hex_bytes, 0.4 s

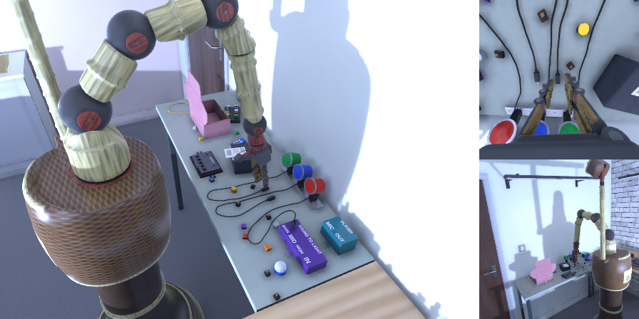R 98 931 1010, 15 99 8, -50 1 86, 26. Base. Camera 992, 1 63 77, 100 -1 0

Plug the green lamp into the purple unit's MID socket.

8207FC827800800800CE5800800800
